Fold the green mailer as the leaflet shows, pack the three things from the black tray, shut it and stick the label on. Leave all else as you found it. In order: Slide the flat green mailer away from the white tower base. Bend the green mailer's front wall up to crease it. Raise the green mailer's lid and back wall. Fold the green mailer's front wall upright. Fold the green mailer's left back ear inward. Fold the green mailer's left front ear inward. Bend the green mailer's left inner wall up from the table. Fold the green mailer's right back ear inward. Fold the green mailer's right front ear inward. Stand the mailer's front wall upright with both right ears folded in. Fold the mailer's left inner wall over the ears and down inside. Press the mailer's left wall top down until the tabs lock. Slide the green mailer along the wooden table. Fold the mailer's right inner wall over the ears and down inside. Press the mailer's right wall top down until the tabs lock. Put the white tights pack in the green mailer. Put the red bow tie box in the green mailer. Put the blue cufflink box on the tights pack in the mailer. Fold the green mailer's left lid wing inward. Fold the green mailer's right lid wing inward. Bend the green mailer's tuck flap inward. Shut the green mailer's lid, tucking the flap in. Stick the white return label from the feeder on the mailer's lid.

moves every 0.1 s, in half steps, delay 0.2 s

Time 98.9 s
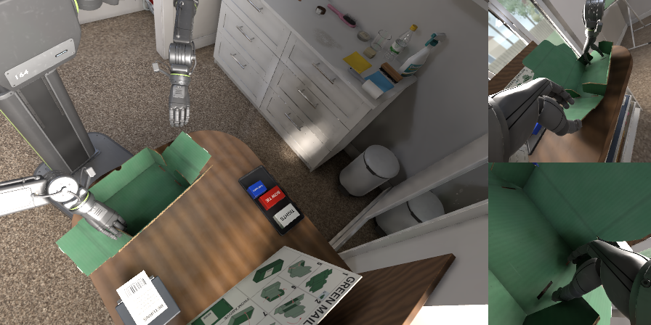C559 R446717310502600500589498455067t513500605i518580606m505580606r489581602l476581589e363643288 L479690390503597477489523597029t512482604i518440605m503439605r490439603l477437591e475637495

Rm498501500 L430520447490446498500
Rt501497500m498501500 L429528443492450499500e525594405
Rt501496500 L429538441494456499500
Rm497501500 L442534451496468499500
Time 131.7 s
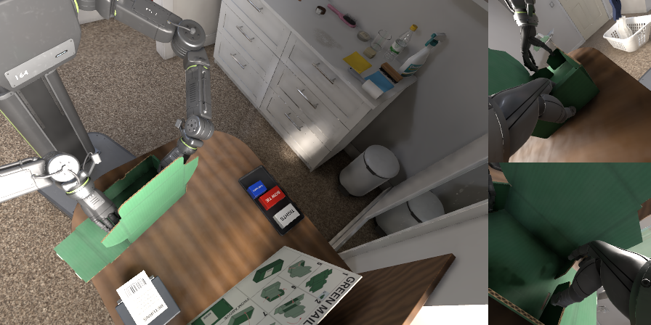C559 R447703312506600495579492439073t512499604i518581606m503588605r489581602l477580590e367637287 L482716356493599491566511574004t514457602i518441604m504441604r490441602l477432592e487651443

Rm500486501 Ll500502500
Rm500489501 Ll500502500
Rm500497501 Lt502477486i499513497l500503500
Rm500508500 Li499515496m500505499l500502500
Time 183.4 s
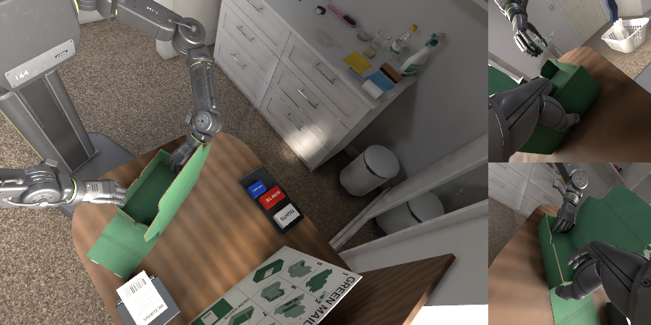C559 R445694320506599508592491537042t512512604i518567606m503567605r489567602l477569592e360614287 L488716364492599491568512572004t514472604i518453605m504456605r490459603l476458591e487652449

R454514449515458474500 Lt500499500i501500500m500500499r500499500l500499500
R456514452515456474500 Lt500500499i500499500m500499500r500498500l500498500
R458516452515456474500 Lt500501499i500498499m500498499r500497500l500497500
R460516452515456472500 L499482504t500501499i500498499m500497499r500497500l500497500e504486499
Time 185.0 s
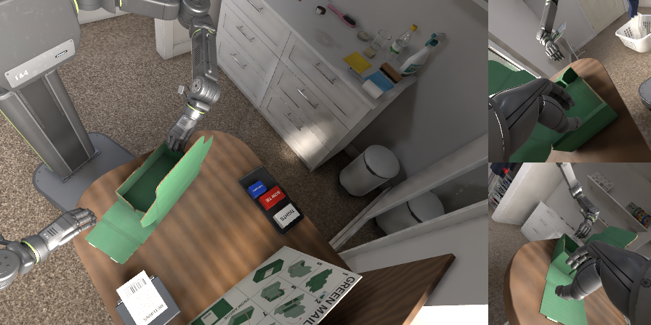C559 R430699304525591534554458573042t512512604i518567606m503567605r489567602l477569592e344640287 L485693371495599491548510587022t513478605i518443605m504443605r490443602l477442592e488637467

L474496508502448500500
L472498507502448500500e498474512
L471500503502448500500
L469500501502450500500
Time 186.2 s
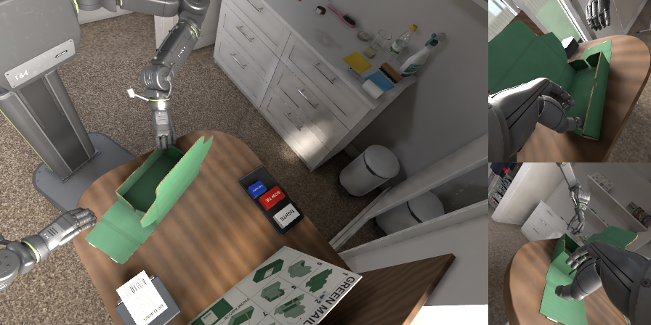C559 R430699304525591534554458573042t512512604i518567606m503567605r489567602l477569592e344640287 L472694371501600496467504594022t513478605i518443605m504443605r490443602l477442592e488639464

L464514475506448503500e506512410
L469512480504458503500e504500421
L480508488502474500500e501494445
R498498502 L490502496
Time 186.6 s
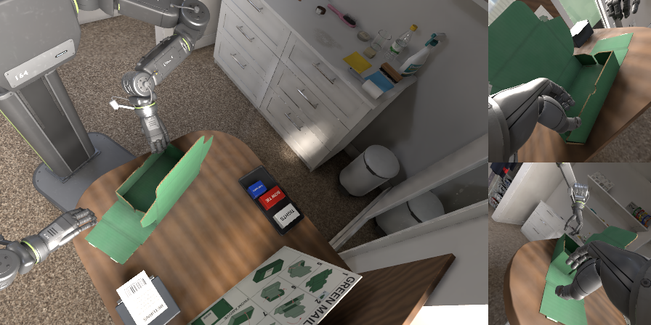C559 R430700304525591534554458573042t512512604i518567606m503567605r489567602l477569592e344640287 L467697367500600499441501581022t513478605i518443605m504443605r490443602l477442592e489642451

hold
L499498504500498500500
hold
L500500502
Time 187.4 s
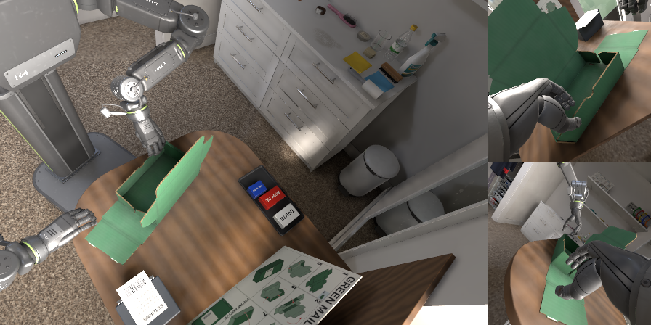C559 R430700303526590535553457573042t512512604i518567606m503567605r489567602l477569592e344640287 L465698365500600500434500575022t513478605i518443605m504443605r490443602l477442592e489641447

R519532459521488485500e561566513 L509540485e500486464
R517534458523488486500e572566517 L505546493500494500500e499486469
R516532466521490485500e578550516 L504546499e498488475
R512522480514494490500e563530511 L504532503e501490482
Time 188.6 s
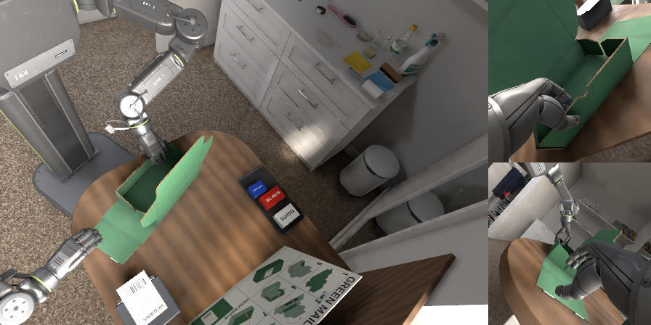C559 R435708294531579552541439568042t512512604i518567606m503567605r489567602l477569592e360653290 L467708362500600500428500569012t513473605i518449606m504448605r490448602l476447592e489638439

Lt500495500i500506500m500505500r500505500l501505500
Lt500495500i500506500m500505500r500505500l501505500
Lt500499500m500505500r500505500l500504500
Lt500492497i499506498m500501499r500506500l500506500
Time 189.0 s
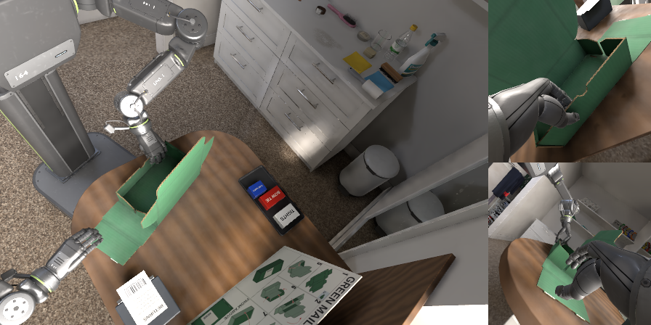C559 R435708294531579552541439568042t512512604i518567606m503567605r489567602l477569592e360653290 L467708362500600500428500569002t513469605i518455606m504455605r490455602l477453592e489638439

Lt502479490i499512494m500503497l500504500
Lt504467482i498516491m500505496
Lt504466480i498518490m500506496
Lt504467481i497521489m500506497r501505497l500502500
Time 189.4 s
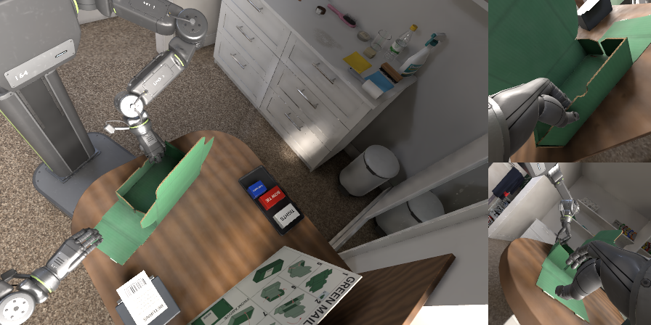C559 R435708294531579552541439568042t512512604i518567606m503567605r489567602l477569592e360653290 L467708362500600500428500569000t514467604i519456606m504458603r490460603l477459592e489638439

Lt503469482r501506497
Lm501507497
L499500504
L499510504
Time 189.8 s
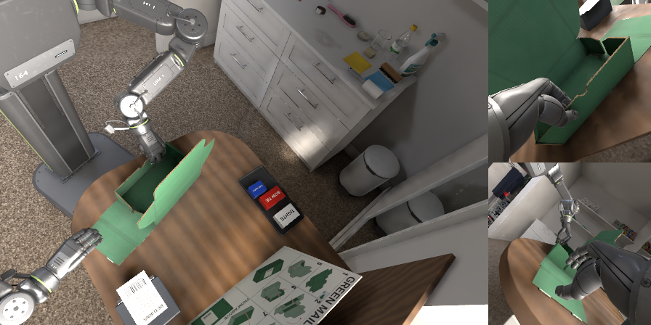C559 R435708294531579552541439568042t512512604i518567606m503567605r489567602l477569592e360653290 L467708362500600500428500569000t514466604i518456606m503458603r489461602l477460592e489638439

L499518504
L500518502
hold
hold
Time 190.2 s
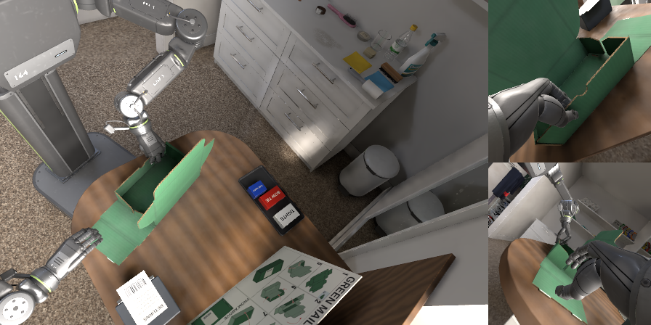C559 R435707294532579552541439568042t512512604i518567606m503567605r489567602l477569592e361653290 L467709362500600500428501569000t514466604i518456606m504458603r489461602l477461592e489639439

Lt504468481m500506497
L499516504
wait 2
R491498503500504500500 L500504502
R486498502500506500500 L502494502504500503500
R486500502 L504484501507500507500
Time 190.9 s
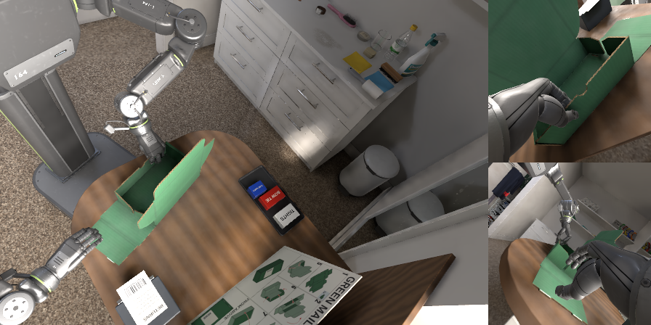C559 R435707294532579552541439568042t512512604i518567606m503567605r489567602l477569592e360653290 L467709362500600500428501569000t514466604i518456606m504458603r489461602l477461592e489639439

R489498502500504498500 L509476497510500514500
L511470496511498518500
L513468494513498521500
R499498504 L513468494513500521500
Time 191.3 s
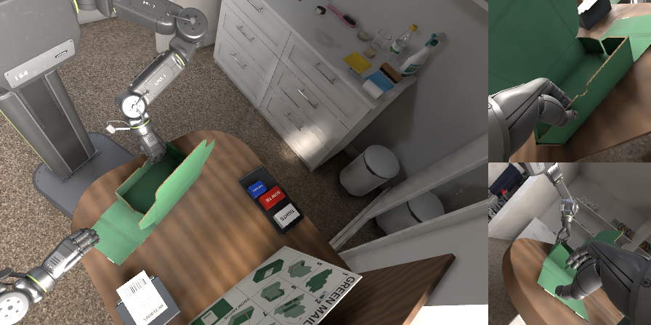C559 R433708294533579552543439566042t512512604i518567606m503567605r489567602l477569592e357653290 L468707362496600503428494569000t514466604i518456606m504458604r489461602l477461592e489636439

R499502504 L514470492513500519500e501466492
R503516507 L509478495508500514500
R504530511e512532512
R511534520e513538517
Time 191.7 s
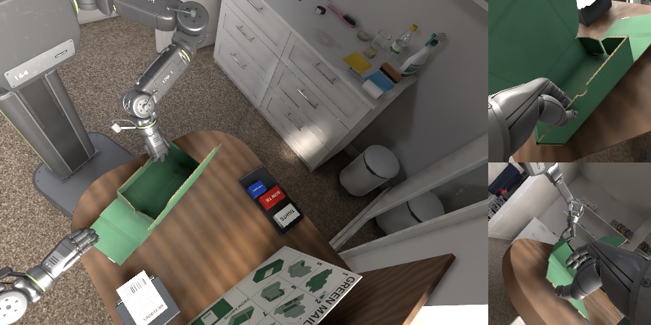C559 R433708294534579552543438566042t512512604i518567606m503567605r489567602l477569592e357653290 L470702360485598510429482568000t514466604i518456606m504458604r489461602l477461592e489631439

R517528531e509538516
R521516540e506530513 L495508505495500493500
R525508543e504526511 L488520510492500486500
R518502534e503518509 L484530511487500479500
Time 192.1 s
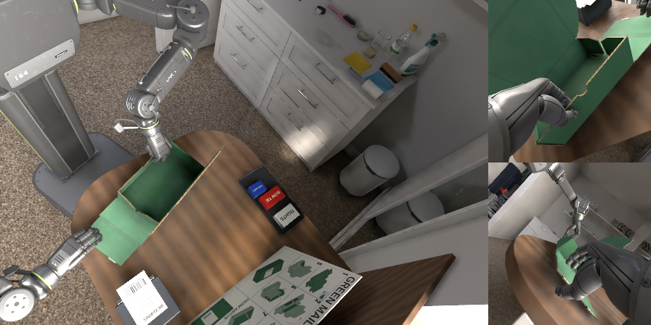C559 R435713297534579552542438566042t512512604i518567606m503567605r489567602l477569592e358658292 L470701360483598511429480568000t514466604i518456606m504458604r489461602l477461592e489631439

L481532513486500477500
L484534511485500479500
R501494506 L486530510487500481500
R503470509t501502500 L491530506
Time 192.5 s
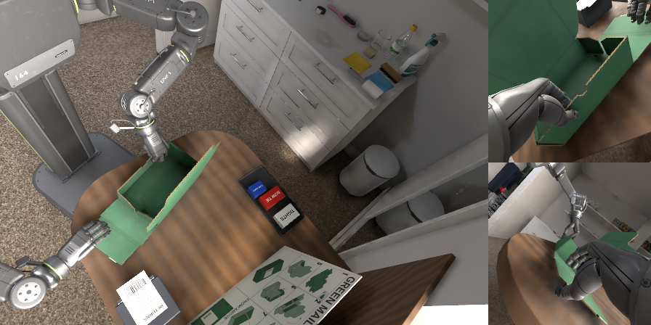C559 R438713302534579551543439566043t512511604i518567606m503567605r489567602l477569592e358660293 L468705361493600505428492569000t514466604i518456606m504458604r489461602l477461592e489635439

R506444513e481486493 L493524505
R511424520500500502500 L497518504
R516416527
R522418534497500504500t500502500
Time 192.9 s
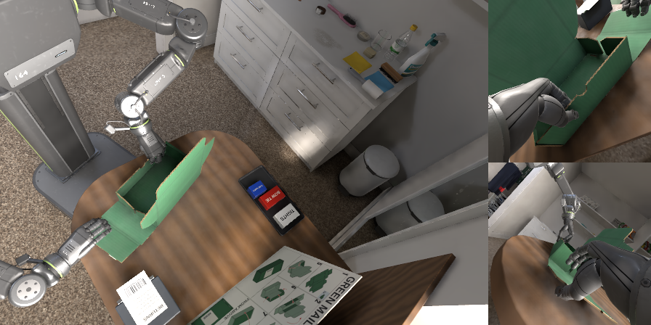C559 R439709303534579551543439567043t513511604i518567606m503567605r489567602l477569592e355658292 L467709362500600500428500569000t514466604i518456606m504458603r489461602l477461592e489638439

R527422543495500503500
R533430553491500505500
R536436559491500505500t500503500
R541444564491500506500
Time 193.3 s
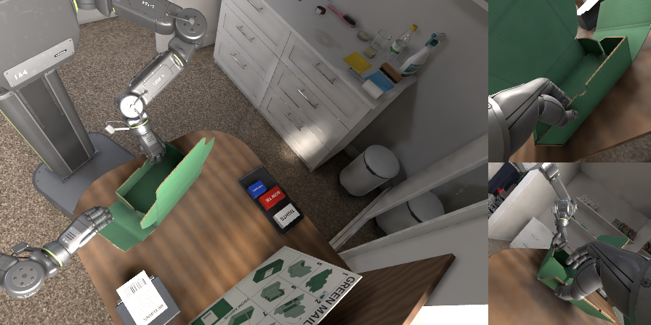C559 R442696308532581550544441568043t513511605i518567606m503567605r489567602l477569592e353654290 L467709362500600500428500569000t514466604i518456606m504458603r489462602l477461592e489638439

R543452568491500506500
R546462573491500506500t500503500e533482496
R544472573491500505500e537482496
R533482553493500503500e531484497
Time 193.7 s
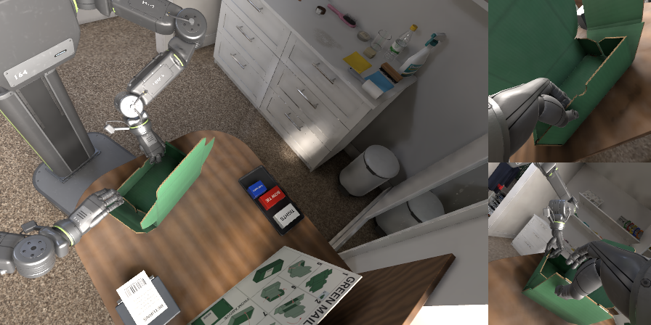C559 R449688318529584545546446571042t513512605i518567606m503567605r489567602l477569592e357651289 L467709362500600500428500569000t514466604i518456606m504458603r489462602l477461592e489638439

R516490527e514492498
R492502488502500498500
R473512457505500497500
R460524438
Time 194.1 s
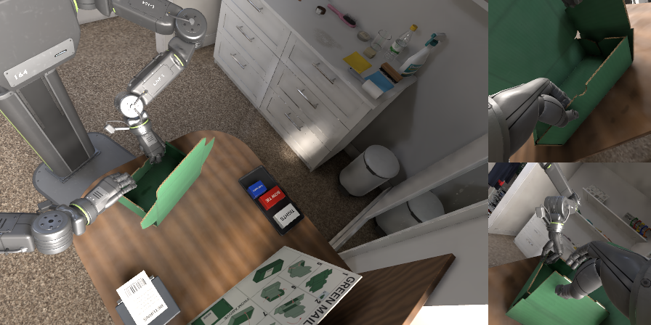C559 R453685326527586542547450573042t513513605i518567606m503567605r489567602l477569592e360649289 L467709362500600500428500569000t514466604i518456606m504458603r489462602l477461592e489638439

R457532432t500501500
R457540432502500498500t499500500
R459544432
R456534425500500502500t500499500
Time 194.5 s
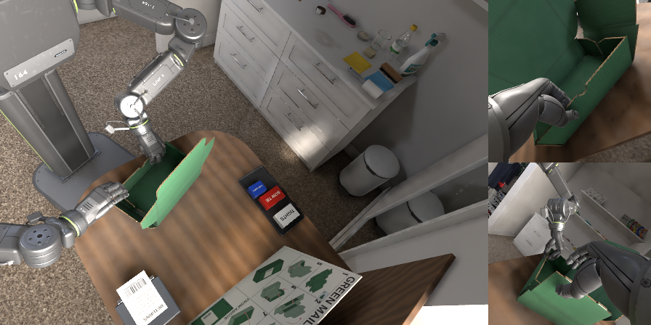C559 R447688316529585544546448572041t513514605i518567606m503567605r489567602l477569592e355651289 L467709362500600500428500569000t514466604i518456606m504458603r489462602l477461592e489638439

R452522414495500503500e484490497
R448514405t500499500
R448514404493500505500
R453534408486500510500t500499500
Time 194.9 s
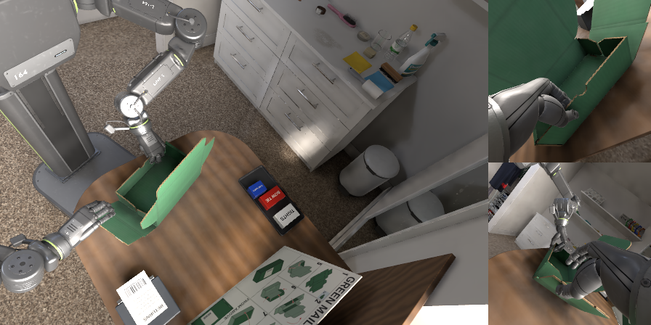C559 R440694304528585544546448572041t512513605i518567606m503567605r489567602l477569592e352651289 L467709362500600500428500569000t514466604i518456606m504458603r489462602l477461592e489638439

R461554420481500513500
R475574445482500511500
R489582472486500508500
R497564491493500505500
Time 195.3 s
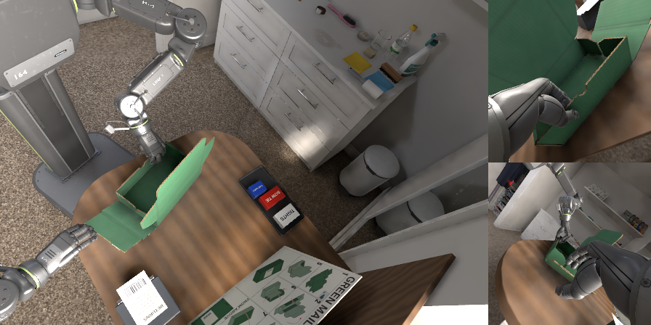C559 R432699290525589538548455575042t512512605i518567606m503567605r489567602l477569592e353651289 L467709362500600500428500569000t514466604i518456606m504458603r489462602l477461592e489638439

R500538500
hold
hold
R500500500
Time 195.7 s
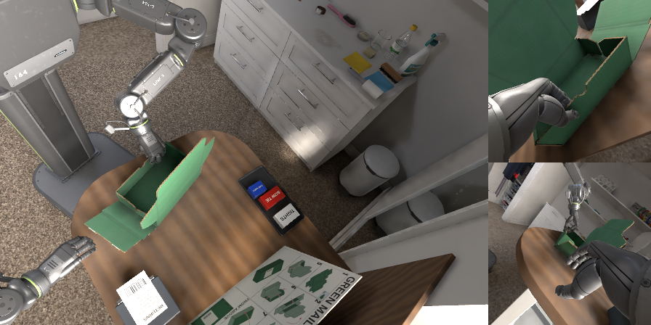C559 R431709287522591535550459576042t512512605i518567606m503567605r489567602l477569592e355654290 L467709362500600500428500569000t514466604i518456606m504458603r489462602l477461592e489638439

hold
R508498503
R523498510498496500500e520496500
R531488520
R533470530
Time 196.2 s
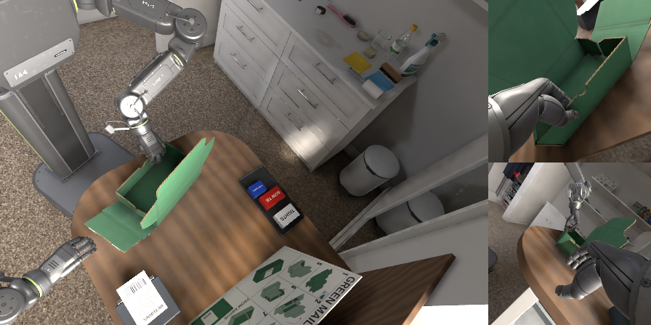C559 R432709288522591534549459577042t512512605i518567606m503567605r489567602l477569592e356654290 L467709362500600500428500569000t514466604i518456606m504458603r489462602l477461592e489638439

R532458540
R530458546502500500500
R535468555504500499500
R538484560
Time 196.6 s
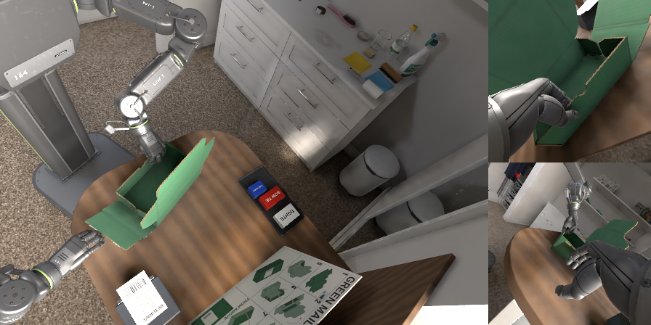C559 R438704293521592534548460578042t512512605i518567606m503567605r489567602l477569592e357652290 L467709362500600500428500569000t514466604i518456606m504458603r489462602l477461592e489638439

R541496564505500497500
R543500565505500497500e524508504
R545500565507500495500
R550494562507500495500
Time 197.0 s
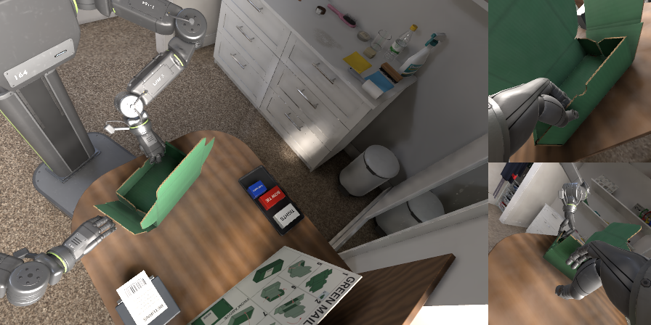C559 R444702302522590536548457577042t512512605i518567606m503567605r489567602l477569592e359653290 L467709362500600500428500569000t514466604i518456606m504458603r489462602l477461592e489638439

R552492562511500494500
R553492558514500492500
R549496555516500491500
R544500548516500491500
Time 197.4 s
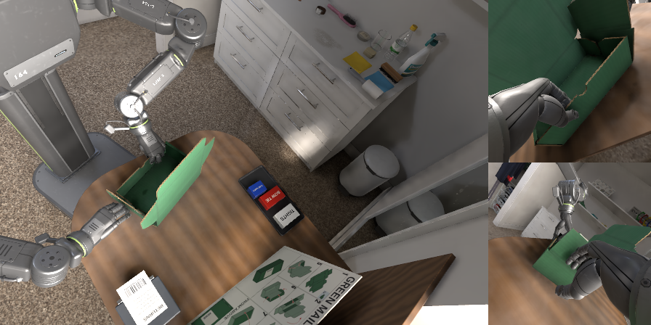C559 R452701312525588541546452575042t512512605i518567606m503566605r489567602l477569592e364656291 L467709362500600500428500569000t514466604i518456606m504458603r489462602l477461592e489638439

R539506543m500502500
R535510545505500497500
R531514542491500503500i500508501m500505501e528498505
R524516537478500512500i499510501
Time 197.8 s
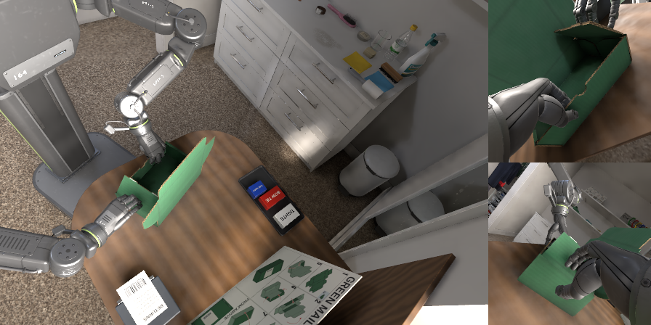C559 R459701319529583547544445571037t512512605i518559605m504565605r489567602l477569592e369660294 L467709362500600500428500569000t514466604i517456606m504458603r489462602l477461592e489638439

R516514527466500518500i499508500m500501500
R511514518459500523500i500503500m500499500
R508514514457502525500i500499500
R506514511455502527500i500497500
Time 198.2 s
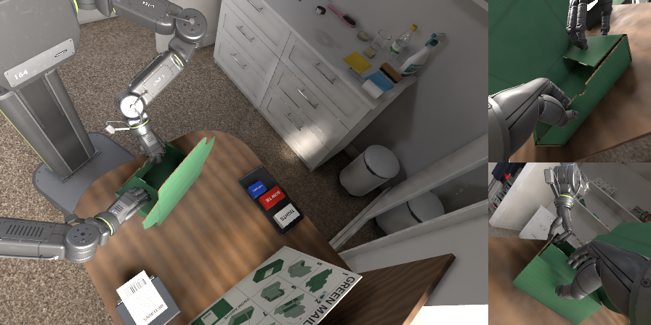C559 R462704323521591534548459578044t512512605i517570605m503568605r489567602l477569592e373656293 L467709362500600500428500569000t514466604i517456606m504458603r489462602l477461592e489638439

R506516509455502527500i500497500
R505518509455500527500e551446501
R505520507455500527500e555452508
R505522507454500529500e561452513
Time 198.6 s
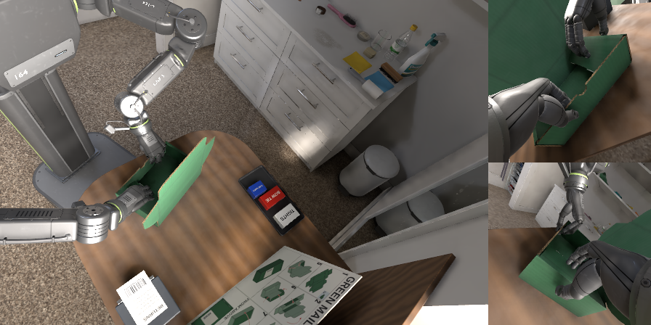C559 R462706324507599511552487584042t512512605i517567606m503567605r489567602l477569592e378648292 L467709362500600500428500569000t514466604i517456606m504458603r489462602l477461592e489638439

R503524505461500524500t500505500i500495500m500500501r500495500l500496500
R500522502i500499500
R498520498t500501500r500495500l500496500
R497520493498500502500t501507499i500497499m500498499l500496500
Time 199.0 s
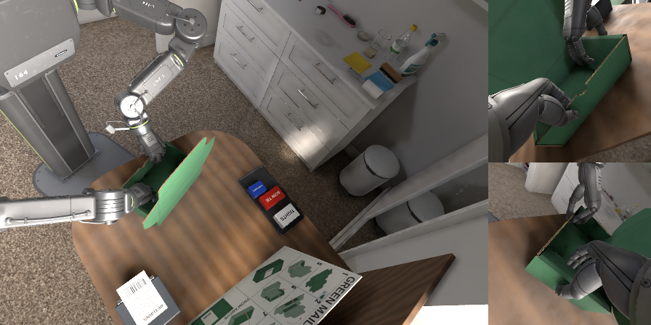C559 R463710325494599491553510584040t512513605i517565606m503567605r489564602l477567592e385643293 L467709362500600500428500569000t514466604i517456606m504458603r489462602l477461592e489638439

R495522493502500498500i500495499
R495520493507500495500t501507499i500495499m500497499l500497500
R495518493509500494500i500496500m500497500r500498500l500497500
R495518493511500494500t500506499i500497500m500497500r500497499
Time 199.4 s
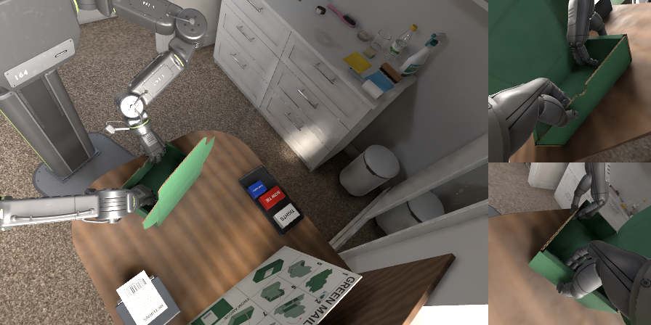C559 R462713324494599490553512584033t513518604i517562605m504565605r489561602l477562592e386644294 L467709362500600500428500569000t514466604i517456606m504458603r489462602l477461592e489638439

R495514493514500492500t500507499i500496500m500497500l500498500
R495510493516500491500t500508499i500495500m500497500r501497500l500498500
R493506493520500489500t500508499i500494500m500497500l500498500
R494504491522500488500t500509498i500493499m500497500l500497500
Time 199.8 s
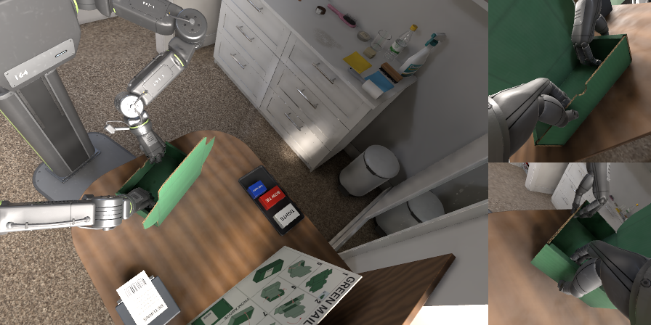C559 R461715323498600496553504585026t513522604i517559605m504561605r489559602l477559592e383647294 L467709362500600500428500569000t514466604i517456606m504458603r489462602l477461592e489638439

R494504489521500487500t500511497i500491498m500496499r500496499l500497500
R494506489516500489500t501512497i500490498m500495499
R495506491512500492500t501512497i500489498m500495499r500495499
R497504493t501512497i500488497m500495499
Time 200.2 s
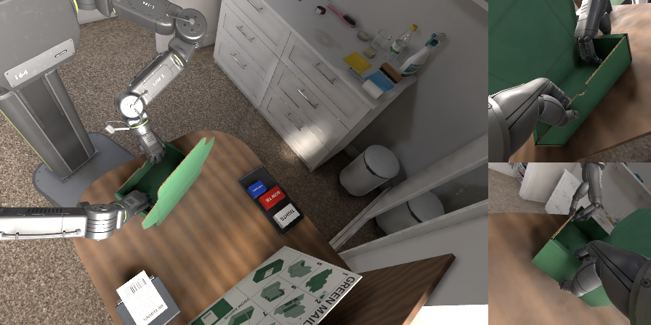C559 R461715322504600507552492585022t513525603i518559605m504560605r490559602l477557592e379651293 L467709362500600500428500569000t514466604i518456606m504458603r489462602l477461592e489639438

Rt501513496i499487496m500494498l500498500
Rt501515496i499486496m500493498r500494498
Rt501516495i499486496
hold
